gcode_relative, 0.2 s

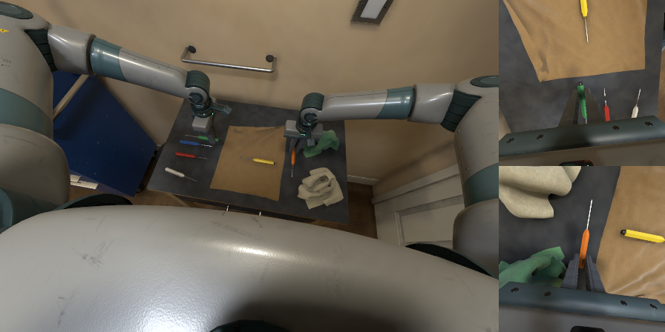R 532 -122 775, 0 0 -100, 0 100 0, 14. L 500 219 832, 0 0 -100, -100 3 0, 14. Base. Camera 116 10 1471, 41 6 -91, 15 -99 0

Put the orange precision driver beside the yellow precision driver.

T1 G91 G1 X-0.4 Y3.1 Z23.0 A0.0 B0.0 C0.0 S0.3
T2 G91 G1 X0.0 Y0.0 Z0.0 A0.0 B0.0 C0.0 S0.0
